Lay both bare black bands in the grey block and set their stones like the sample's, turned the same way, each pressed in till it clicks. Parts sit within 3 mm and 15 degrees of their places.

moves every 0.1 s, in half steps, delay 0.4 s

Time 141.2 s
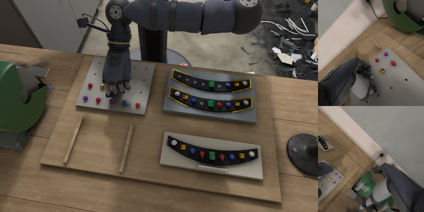C560 R418564356500600500501500400096t515488623i521606624m504606625r487607622l472604602e362559418 L466644348500600495515504599005t518468607i518438608m506457574r490460566l478461559e551594370

Lt500499500i501505500
Lt500501499i500501499
Lt500498498i500503498m500500499r500500499l501500499
Lt501494497i501504497m500500497r500500497l501500497
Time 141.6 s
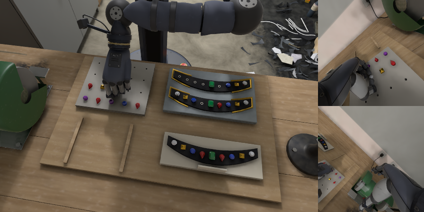C560 R418564356500600500501500400096t515488623i521606624m504606625r487607622l472604602e362559418 L466644348500600495515504599002t518466607i518440608m506457574r490460566l478461559e551594370

L500498502t501496498i501503498
L500490502m500500497r500500497l500500497
L504478501t500496498i500504498m500500497r500500497l500500498
L518462504t500495498i500505498m500500497l500499498
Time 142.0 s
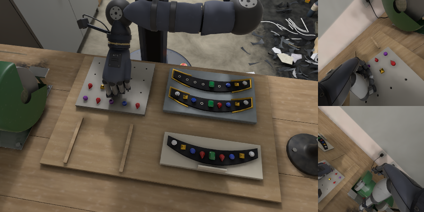C560 R418564356500600500501500400096t515488623i521606624m504606625r487607622l472604602e362559418 L466644348500600495515505599002t517466606i518442608m506457573r490460565l479461558e551594370

L539452509m500500497r500500497l501499498
L569462515500502500500e572474506
L594480519t501494497i501506497m500500497r500499497l500499498e595482515
L606490522e603494526
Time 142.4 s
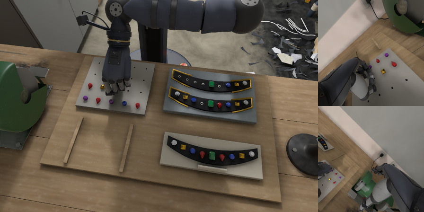C560 R418564356500600500501500400096t515488623i521606624m504606625r487607622l472604602e362559418 L468639348500600495515504599001t518466606i518442608m506456569r490460561l479461555e553592370

L608498525502500500500m500500497r500499498l500499498e606500537
L608502525e611494545
L604502522502502498500
L590504518m500499499r500499499
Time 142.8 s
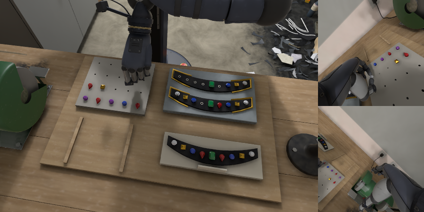C560 R418564356500600500501500400096t515488623i521606624m504606625r487607622l472604602e361559418 L486633352499600495516505599001t518466606i518442608m506456565r490459558l478459552e572588373

L573508516
L547512512
L524512505
L508510501
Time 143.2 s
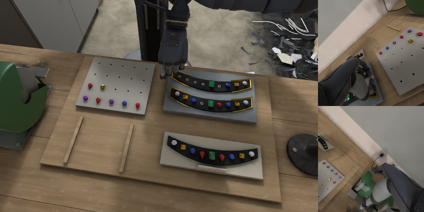C560 R418564356500600500501500400096t515488623i521606624m504606625r487607622l472604602e362560418 L509634357499600496517504598001t518466606i518442608m506456563r490459557l478459551e595587385

hold
L500500500
hold
hold
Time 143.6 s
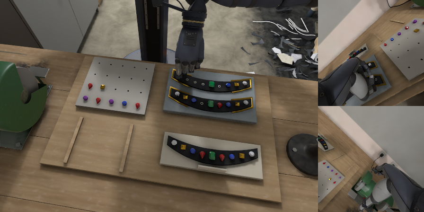C560 R418564356500600500501500400096t515488623i521606624m504606625r487607622l472604602e362560418 L516636359500600496517504599002t518466606i518442608m506455563r490458556l478459551e601588390

L500500500
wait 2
L500510500502500500500
L502520500
L502522500
L500516500
L500512500
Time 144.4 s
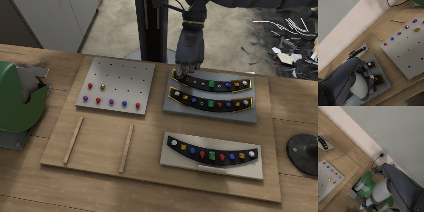C560 R418564356500600500501500400096t515488623i521606624m504606625r487607622l472604602e362560418 L516637359500600497517503599002t518466606i518442608m506455563r490458556l478459551e602589390

L500510500
L500506500
hold
hold
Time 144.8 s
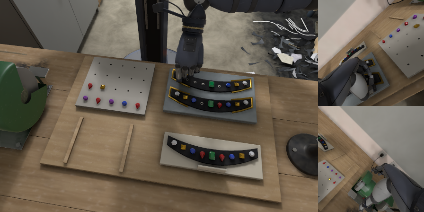C560 R418564356500600500501500400096t515488623i521606624m504606625r487607622l472604602e362560418 L516641359500600497517503599002t518466606i518442608m506455563r490458556l478459551e602591391

L500510500t501491496i502509496r500499500
L500518500t501487494i502511494
L500522500
L500526500502502500500
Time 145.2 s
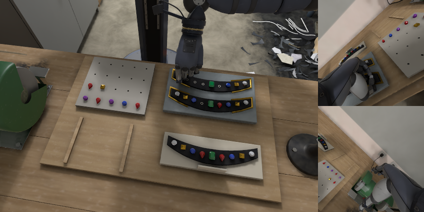C560 R418564356500600500501500400096t515488623i521606624m504606625r487607622l472604602e362560418 L516641359500600497517503599002t518466606i518442608m506455563r490458556l478459551e602592391

L500526500t501487494i502512495r499500499
Le498502500
hold
hold
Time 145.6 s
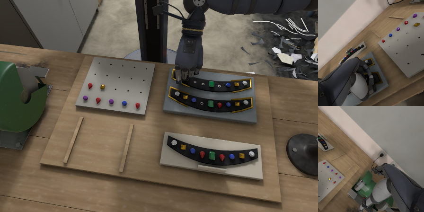C560 R418563356500600500501500400096t515488623i521606624m504606625r487607622l472604602e362560418 L516642359499600496517504598002t518466606i518442606m506455563r490457557l478459551e602593391

L502514500
L502508500
L500504500
L500502500t501490496i502509496
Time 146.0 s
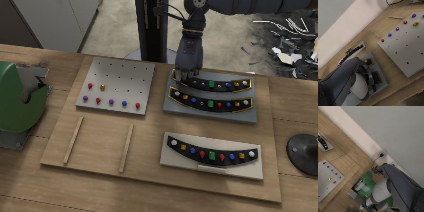C560 R418564356500600500501500400096t515488623i521606624m504606625r487607622l472604602e362559418 L516643359499600496518504598002t517466605i518441607m506455563r489457556l478459551e602592392

L500502500t501497498i501503498
Lt500501500i500499500
Lt500503501i499498500
Lt500504501i499496500
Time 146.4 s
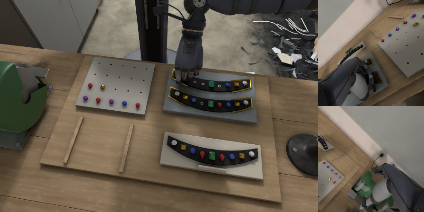C560 R418564356500600500501500400096t515488623i521606624m504606625r487607622l472604602e362559418 L516642359499600497518503598002t517466606i519442608m506455563r489457556l478459551e602592391

Lt499505500i499496500
Lt500504500
Lt500503500i500498500
hold
L500490500
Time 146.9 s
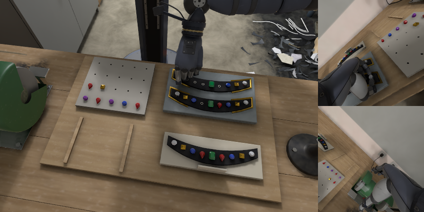C560 R418564356500600500501500400096t515488623i521606624m504606625r487607622l472604602e362559418 L516643359499600497518503598007t517469606i518438607m506455563r489457556l478459551e602592391

L498478500
L482464498t500499500i500499500m500501504r500500503l500500502
L460456495t500497501i500503501m500501511r501502510l501502509
L433466489500498500500t500496501
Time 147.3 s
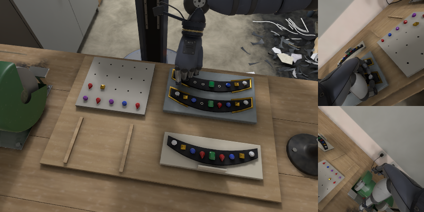C560 R418564356500600500501500400096t515488623i521606624m504606625r487607622l472604602e362559418 L516642359499600497518503598011t517472606i518436607m506455563r489457556l478459551e602591391

L407482485t500499500i500501500e406488437
L395494484t501495498i501504498m500500501r499500500l500500499
L393498483498500500500t500500499i500502499m500500501r499500500l500501500
L395500486t501497499i501506498m500500499r500500499l500500499
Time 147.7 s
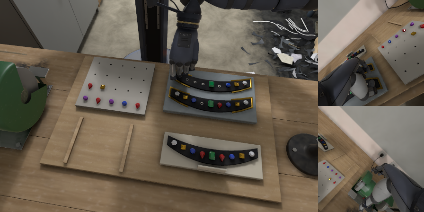C560 R418564356500600500501500400096t515488623i521606624m504606625r487607622l472604602e362559418 L507634357499600497517503598007t517470606i518438608m506457572r490459564l479461558e593589384

L397500486t500500501i500499501m500500501r500500501l500500501e393502471
L395500484498498502500e394498480
L399500484e401496487
L413506486
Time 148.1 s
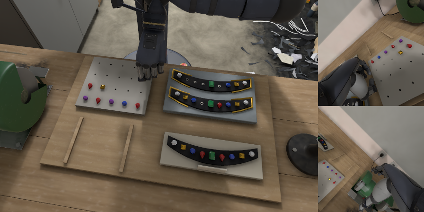C560 R418564356500600500501500400096t515488623i521606624m504606625r487607622l472604602e362559418 L484633354500600497517503599003t518467605i518441607m506457573r490460565l479461559e569589373

L431510489
L458514494
L482516498
L494510499
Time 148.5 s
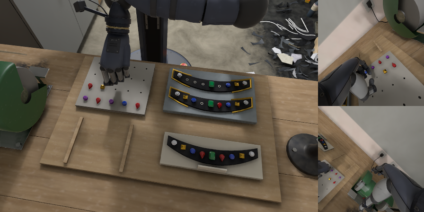C560 R418564356500600500500500400096t515488623i521606624m504606625r487607622l472604602e362560418 L462634350500600496516504599003t518467606i518439608m506457574r490460566l479461560e547588369

hold
hold
hold
hold
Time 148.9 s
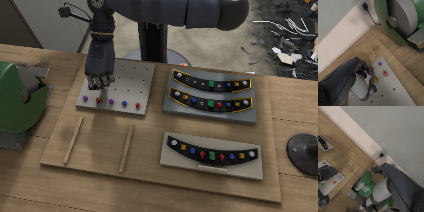C560 R418564356500600500501500400096t515488623i521606624m504606625r487607622l472604602e362560418 L455637349499600496516504599003t518467606i518439608m506457574r490460566l479461560e541590370

L502514498500502500500
L502526498500506498500
L500528498
L500522500500502500500
L500516502
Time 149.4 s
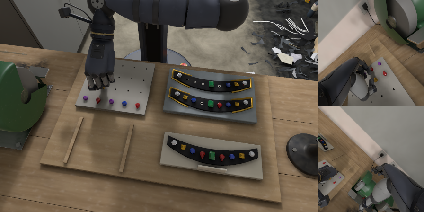C560 R418564356500600500501500400096t515488623i521606624m504606625r487607622l472604602e362560418 L456638349499600496517504599003t518467606i518439608m506457574r490460566l479461560e542591370

L500510502
hold
hold
L502500500t500496500i500504500
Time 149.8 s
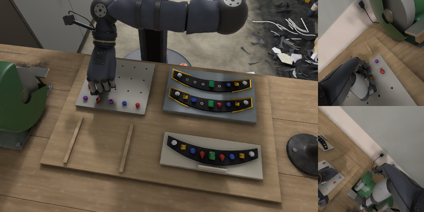C560 R418564356500600500501500400096t515488623i521606624m504606625r487607622l472604602e362560418 L456643349499600496519504598003t518467606i518439608m506457574r490460566l479461560e542594370

Lt500495500i500505500
L500500500t499498500i500505500
Lt500501499i500501499
Lt500498498i500503498m500500499r500500499l500500499
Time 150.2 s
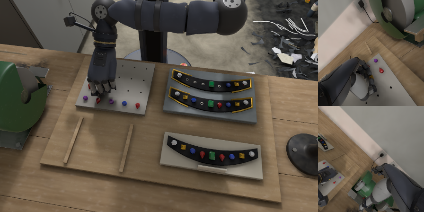C560 R418564356500600500501500400096t515488623i521606624m504606625r487607622l472604602e362560418 L456644349499600496519504598002t518466606i518440608m506457574r490460566l479461560e542594370

Lt501496498i501503498m500500497r500500497l501500497
hold
L500492500t501495498i501504498m500500497r500500497l501500497
L502480500t501494498i501505498m500500497r500500497l500500498e502484498
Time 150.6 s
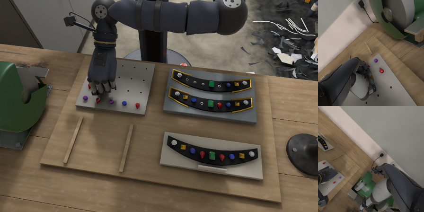C560 R418564356500600500501500400096t515488623i521606624m504606625r487607622l472604602e362560418 L456644349499600496519504598001t517466606i518443608m506457574r490460566l478461559e542594370

L512464502t501494497m500500497l500500498e508476497
L528456502500498500500m500500497r500500497l500499498e527472496
L556462506t500494497i500506497m500500497l501499498
L582474507500496500500m500500497r500499497l501499498
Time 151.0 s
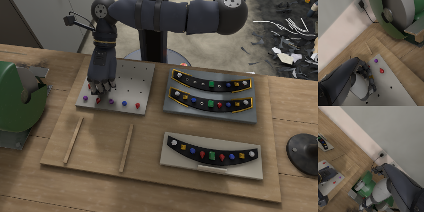C560 R418564356500600500501500400096t515488623i521606624m504606625r487607622l472604602e362560418 L456642349499600496519504598001t518465606i519443608m506457570r490460562l479461556e542592370

L596488509i501506497m500500497l500499498
L600496510500498500500e595496515
L600500510502496500500m500499498r500499498l500499499e598492521
L600500510
